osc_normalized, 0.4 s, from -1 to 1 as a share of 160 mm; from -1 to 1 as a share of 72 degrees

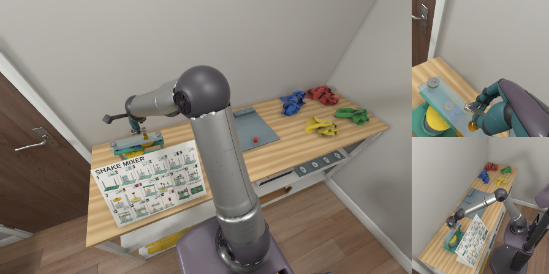R 629 220 268, 0 6 -100, 99 17 1, 9, tips 14 35 124, 23 58 126, 6 59 125, -11 43 56, -22 42 51. Base. Camera 15 126 832, 61 -25 -75, -37 -93 0

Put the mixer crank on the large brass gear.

[-0.061, 0.035, -0.076, -0.025, -0.008, 0.000, 1.00, 0.000, 0.000, 0.000, 0.000, 0.000, 0.000, 0.000, 0.000, 0.000, 0.000, 0.000, 0.000, 0.000, 0.000, 0.000, 0.000, 0.000, 0.000]
